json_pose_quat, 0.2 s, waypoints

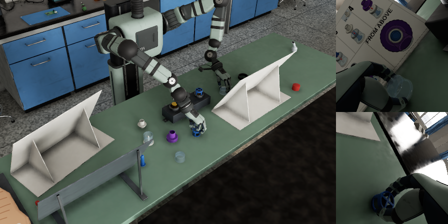R 633 -96 32, 0 -1 -100, 94 35 -1, 31, tips 12 16 104, 20 60 105, 5 60 105, -8 34 51. L 479 256 21, 27 -2 -96, -96 4 -27, 39, tips 12 -13 104, 20 -66 105, 5 -65 105, -9 -34 51. Base. Camera 1472 -967 1097, -60 50 -62, 64 77 0
{"right": {"position": [0.633, -0.096, 0.032], "rotation": [0.000, 0.568, 0.823, -0.005], "gripper": 0.031, "thumb": [0.012, 0.016, 0.104], "index": [0.020, 0.060, 0.105], "middle": [0.005, 0.060, 0.105], "ring": [-0.008, 0.034, 0.051]}, "left": {"position": [0.479, 0.256, 0.021], "rotation": [0.091, -0.684, 0.717, -0.102], "gripper": 0.039, "thumb": [0.012, -0.013, 0.104], "index": [0.020, -0.066, 0.105], "middle": [0.005, -0.065, 0.105], "ring": [-0.009, -0.034, 0.051]}, "base": [0.000, 0.000, 0.000]}

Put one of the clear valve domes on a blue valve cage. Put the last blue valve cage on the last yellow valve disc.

{"right": {"position": [0.632, -0.096, 0.053], "rotation": [0.002, 0.568, 0.823, 0.001], "gripper": 0.016, "thumb": [0.013, 0.031, 0.101], "index": [0.019, 0.052, 0.104], "middle": [0.005, 0.052, 0.103], "ring": [-0.008, 0.035, 0.049]}, "left": {"position": [0.480, 0.256, 0.038], "rotation": [0.087, -0.683, 0.718, -0.101], "gripper": 0.026, "thumb": [0.014, -0.023, 0.103], "index": [0.019, -0.058, 0.104], "middle": [0.005, -0.060, 0.104], "ring": [-0.009, -0.035, 0.048]}}
